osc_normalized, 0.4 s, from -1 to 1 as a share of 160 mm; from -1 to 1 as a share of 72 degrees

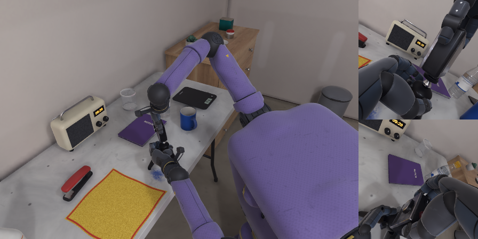R 468 -382 198, -14 13 -98, 1 -99 -13, 52, tips 17 7 106, 26 74 106, 7 74 106. L 454 -365 101, -45 -84 -30, -88 47 1, 35, tips 18 -17 105, 26 -68 106, 7 -68 106. Camera 591 376 812, -21 -77 -61, -97 26 0

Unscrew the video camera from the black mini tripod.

[-0.008, 0.016, 0.003, 0.088, -0.080, 0.623, 0.10, 0.000, 0.000, 0.000, 0.000, 0.000, 0.000, 0.000, 0.000, 0.000, 0.000, 0.000, 0.000, 0.000, 0.000, 0.000, 0.50, 0.000, 0.000, 0.000, 0.000, 0.000, 0.000, 0.000, 0.000, 0.000]
